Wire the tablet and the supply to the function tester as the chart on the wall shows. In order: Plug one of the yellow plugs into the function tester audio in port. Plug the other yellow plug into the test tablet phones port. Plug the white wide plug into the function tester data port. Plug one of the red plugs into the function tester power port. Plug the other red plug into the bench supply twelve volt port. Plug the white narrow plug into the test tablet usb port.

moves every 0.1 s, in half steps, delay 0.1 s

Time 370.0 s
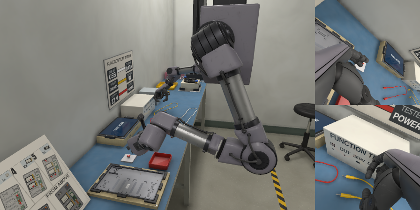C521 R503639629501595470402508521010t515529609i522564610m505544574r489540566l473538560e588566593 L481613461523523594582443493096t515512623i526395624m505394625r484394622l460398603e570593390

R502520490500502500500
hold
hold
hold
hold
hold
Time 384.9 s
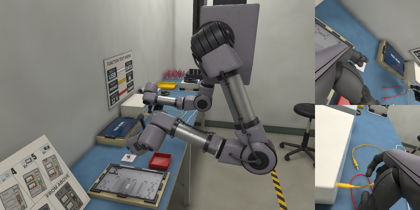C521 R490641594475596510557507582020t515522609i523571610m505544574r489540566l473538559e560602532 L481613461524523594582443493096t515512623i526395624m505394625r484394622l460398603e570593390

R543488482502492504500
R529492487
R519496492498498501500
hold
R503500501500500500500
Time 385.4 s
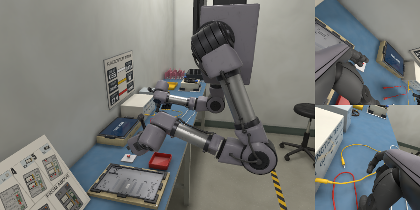C521 R501638589472596509553508585031t515515609i524578610m505544574r489540566l473538559e574603528 L481613461524523594582443493096t515512623i526395624m505394625r484394622l460398603e570593390

hold
R500500500
R498500505t500501500i500498500
R501496536t500505500i499494500
R505490570t500508500i499491500
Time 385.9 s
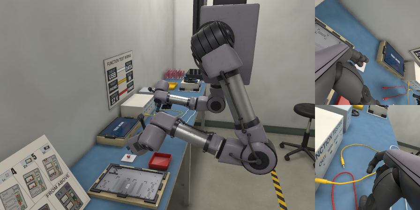C521 R501638590472596509553508585030t515515609i524578610m505544574r489540566l473538559e574603529 L481613461523523594582443493096t515512623i526395624m505394625r484394622l460398603e570593390

R506488588t500511500i499490500
R505494586t500511500i499490500
R504508575i499495500
R503520562t500505500i499494500
R503526548t500503500
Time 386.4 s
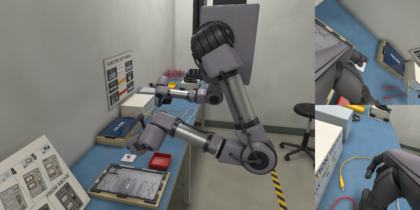C521 R502637610472596508553508585009t515530609i522564610m505544574r489540566l473538559e577599550 L481613461523523594582443493096t515512623i526395624m505394625r484394622l460398603e570593390

R503522535501498502500t501495499i500496498
R503516523t501504496i499490495m500500498r500501498l500500499
R502512512t500500499i500500501m500500501r500501500l500500501
Rt499503501i500503502m500500501r500500501l500500501
R499500503
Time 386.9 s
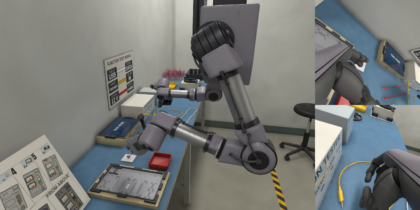C521 R503643619472596508552508585002t516533607i522555608m505544573r489541565l473538559e577597556 L481613461523523594582443493096t515512623i526395624m505394625r484394622l460398603e570593390

Rt500501501
hold
R496502500
R471514509
R446526517
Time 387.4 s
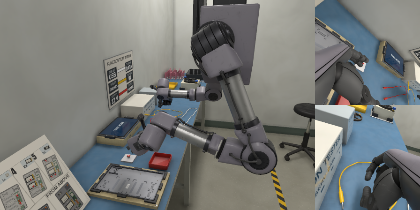C521 R503643620471595509552508585004t515533609i522560610m505544574r489540566l473538560e577597556 L481613461523523594582443493096t515512623i526395624m505394625r484394622l460398603e570593390

R432532520
R437534518
R455534513
R477532508
R490534503
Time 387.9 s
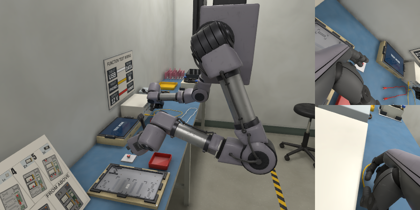C521 R488651624472596508552508585004t515533609i522560610m505544574r489540566l473538560e558597554 L480613461523523594582443494096t515512623i526395624m505394625r484394622l460398603e570593390

R496534500
R504526498
R516518496
R528510492
R531502490
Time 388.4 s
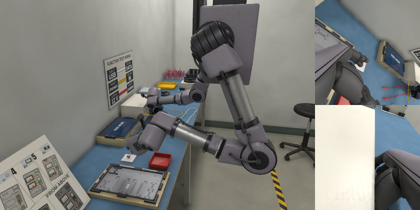C521 R488659624472596508552508585004t515533609i522560610m505544574r489540566l473538560e556597553 L480613461523523594582443493096t515512623i526395624m505394625r484394622l460398603e570593390

R535502488
R534500491
R526500493
R516498496t500498500i500502500
R505484497t500496500i500505500
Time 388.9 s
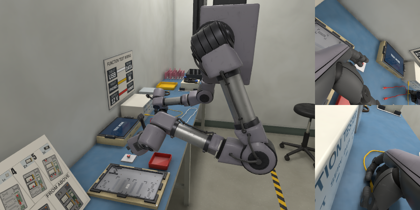C521 R496659622471595509552508585004t515533609i522560610m505544574r489540566l473538560e565598552 L481613461523523594582443493096t515512623i526395624m505394625r484394622l460398603e570593390

R500468500i501506500
R497456504500498500500i500503500
R499454503500492500500
R501470502499480498500i500499500
R501488502499470498500
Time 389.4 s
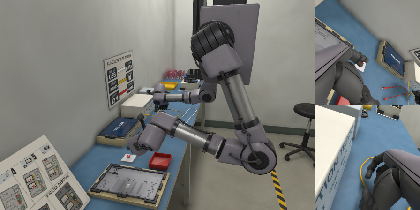C521 R497650622471595508549508587010t515529608i523565610m505544574r489540566l473538560e569598554 L481613461523523594582443493096t515512623i526395624m505394625r484394622l460398603e570593390

R501494502500466500500
R501496502500464500500
R501498502500464500500
R501496502498464501500
R501494502499464503500
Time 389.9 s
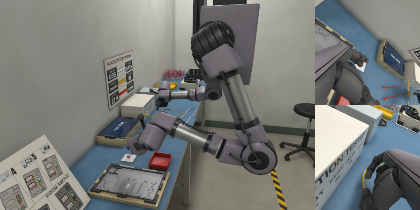C521 R497648622471596499520507598010t515529609i522564610m505544574r489540566l473538560e578596559 L481613461523523594582443493096t515512623i526395624m505394625r484394622l460398603e570593390

R501496502501464502500
R501496502500464500500
R501496502500464500500
R502496504498466501500
R501498502498466501500
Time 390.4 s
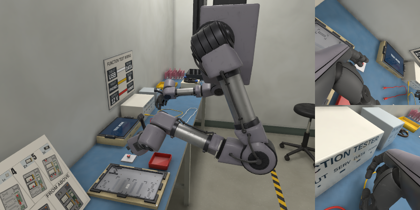C521 R497647622473596489486507599010t515529609i522564610m505544574r489540566l473538560e587591565 L481613461523523594582443493096t515512623i526395624m505394625r484394622l460398603e570593390

R501496502500464500500
R501496502500464500500
R501496502500464500500
R501496502500466500500
R501496502498464501500
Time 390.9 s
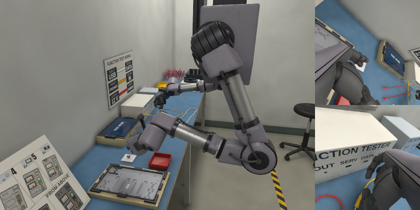C521 R498646622478596481455508589010t515529609i522564610m505544574r489540566l473538560e592585572 L481613461523523594582443493096t515512623i526395624m505394625r484394622l460398603e570593390

R501496502498464501500
R499496503500466500500
R501496502500464500500
R501494502500464500500
R501496502500464500500
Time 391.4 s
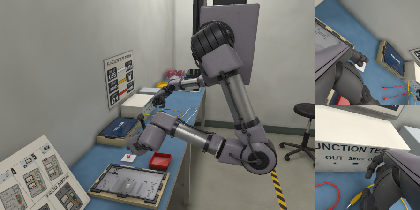C521 R498646622486596474428508569010t515529609i522564610m505544574r489540566l473538560e593578580 L481613461523523594582443493096t515512623i526395624m505394625r484394622l460398603e570593390

R500496500500464500500
R500496500499464498500
R501496502499464498500
R499496503500464500500
R500496500500466500500
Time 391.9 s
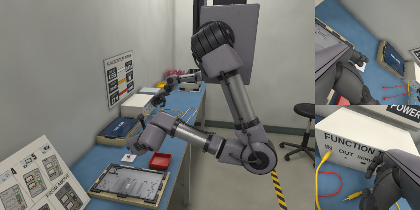C521 R498644622496596471409508541010t515529609i522564610m505544574r489540566l473538560e590574586 L481613461523523594582443493096t515512623i526395624m505394625r484394622l460398603e570593390

R500496500500464500500
R501496502500464500500
R500496500500464500500
R500496500499466498500
R500496500499468498500
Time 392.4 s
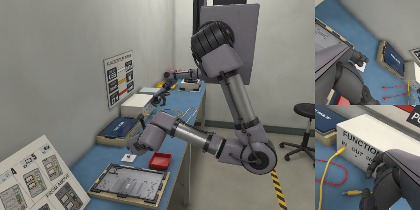C521 R499643622505596472401508508010t515529609i522564610m505544574r489540566l473538560e582573589 L481613461523523594582443493096t515512623i526395624m505394625r484394622l460398603e570593390

R500496500500472500500
R500498500500478500500
R499500498500484500500
R499500498500490500500
hold
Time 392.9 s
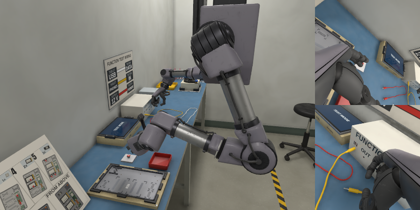C521 R499643622512596473402508484010t515529609i522564610m505544574r489540566l473538560e575573589 L481613461523523594582443493096t515512623i526395624m505394625r484394622l460398603e570593390

hold
hold
hold
R499526494500512500500
R499552489500524500500
R501560486500526500500
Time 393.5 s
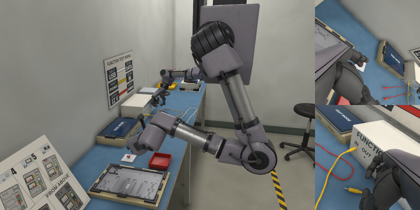C521 R499645622511596473401508486010t515529609i522564610m505544574r489540566l473538560e574574588 L481613461523523594582443493096t515512623i526395624m505394625r484394622l460398603e570593390

R501552488500520500500
R499540494500512500500
R499526498
R498522501
R499520503
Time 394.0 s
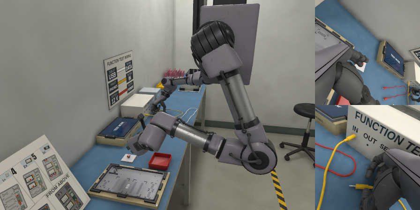C521 R499657619507595471400508501010t515529609i522564610m505544574r489540566l473538560e573580583 L481613461523523594582443493096t515512623i526395624m505394625r484394622l460398603e570593390

R500512500
hold
hold
Rt500501500i500499501
Rt500505500i500496501
hold
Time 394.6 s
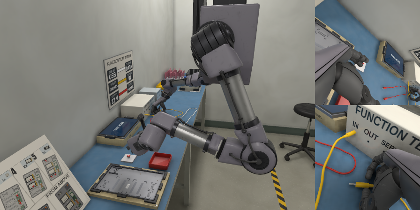C521 R498659620507596471400507501009t516529608i522563609m505544574r489540566l473538560e571581582 L481613461523523594582443493096t515512623i526395624m505394625r484394622l460398603e570593390

Ri500495500
Rt500502500i500495500
Rt500502500i500495500
Rt500502500i500495500
Rt500503500i500495500
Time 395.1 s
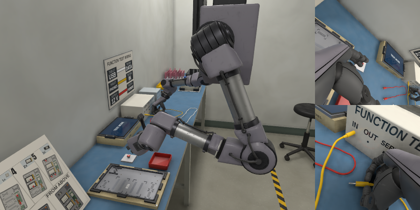C521 R498659620507596471400507501001t516534608i522557609m505544574r489540566l473538560e571581582 L481613461523523594582443493096t515512623i526395624m505394625r484394622l460398603e570593390

Rt500503500i500500501
Rt500501499i500499499r500500499
Rt500503498i500496497m500500497r500500497l500500498
Rt500505497i499493496
Ri499494497m500500497r500500497l500500497
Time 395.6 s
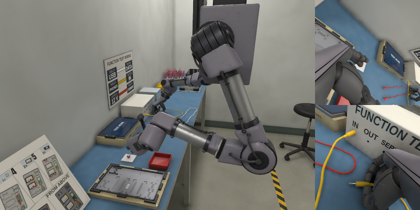C521 R498660620507596471400508501000t516535608i522555609m505544573r489540564l473538559e571581582 L481613461523523594582443493096t515512623i526395624m505394625r484394622l460398603e570593390

Rt501506498m500500497r500500497
Rm500500497r500500497l500500498
Rm500500497r500500497l500500498
hold
Rt501506498i500494498m500500497r500501497l500500498
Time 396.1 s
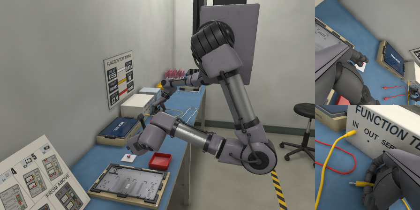C521 R498660620507596471400508501000t516536607i522554608m505544568r489540560l473538555e571581582 L481613461523523594582443493096t515512623i526395624m505394625r484394622l460398603e570593390

R502494499t501507497i500494497m500500497l500501498
R502486499t501508497i500493497m500500497r500501498l500501498
R502480499t501507497i500494497m500501497r500501499l500501498
R502472499t501504499i500496499r500501499
R504454498t501503499i500497499m500501500l500501499
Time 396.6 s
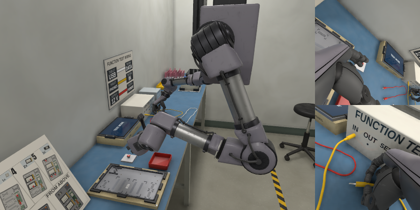C521 R499656619507596471400508501000t515536608i521554609m505545563r488542557l473539552e574580583 L481613461523523594582443493096t515512623i526395624m505394625r484394622l460398603e570593390

R506442494500502500500m500500501r500500501l500501500
R507456492500512500500t501504498
R505476488500522500500t501505497i499496497
R505490488498530501500t501506497i499495497r500501499
R502494492498534501500t502507497i500494497m500500499l500500499
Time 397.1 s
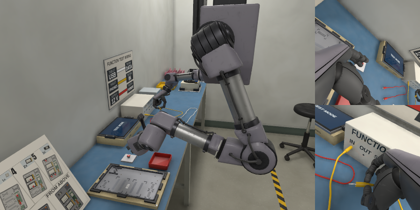C521 R500646618504596471401508513000t515536608i521554609m505545564r488542557l472540552e585574587 L481613461524523594582443493096t515512623i526395624m505394625r484394622l460398603e570593390

R503496494500534500500t502508497
R502496492500534500500t502507497
R502498492500536500500t502506497i500495497
R502498492500536500500i500494497
R502498490501534502500t502507496i500493496
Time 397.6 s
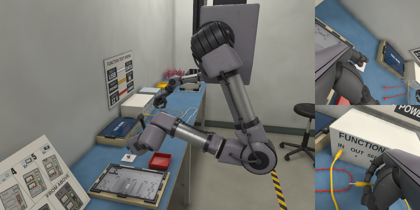C521 R501645616495596471411508544000t515536608i521554609m505545563r488543556l472540551e595573584 L481613461523523594582443493096t515512623i526395624m505394625r484394622l460398603e570593390

R502500490501534502500t502508496
R502500490500536500500
R502500490500536500500t501506497i499495497
R502500490500536500500
R503500489500534500500
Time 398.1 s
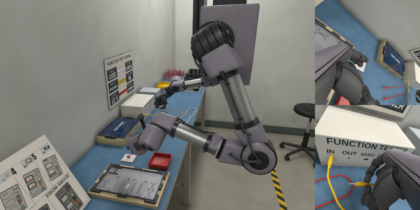C521 R501644613485596475430508571000t515536608i521554609m505545563r488543556l472540551e599578578 L481613461523523594582443493096t515512623i526395624m505394625r484394622l460398603e570593390

R502500487500536500500t502505498i500496498
R501498488500536500500t502504498i500497498
R501498488500534500500t502505498i500496498
R502500490500534500500t502506497i500495497
R502500490500534500500t501504498i500497498
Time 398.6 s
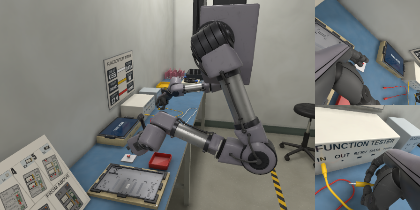C521 R501644610478596481457508590000t515536608i521554609m505545563r488543556l472540551e599584569 L481613461523523594582443493096t515512623i526395624m505394625r484394622l460398603e570593390

R501500488500536500500i500496498m500500501l500500501
R501500488500534500500t501505498
R501500488500534500500t501504498
R502500490502534499500i500497498r500499501
R501500488502534499500i500496498
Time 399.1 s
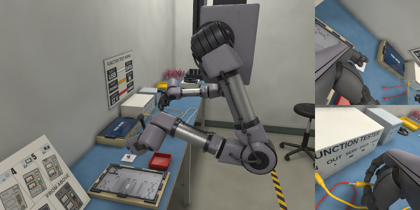C521 R501644608472595489489508599000t515536608i521554609m505545564r488543556l472540552e595592559 L481613461523523594582443493096t515512623i526395624m505394625r484394622l460398603e570593390

R501500488500534500500m500500501
R501500488500534500500t502505498
R501500488500536500500t502504498i500497498
R501500488500536500500i500496498
R501500488499536498500t501504498i500497498
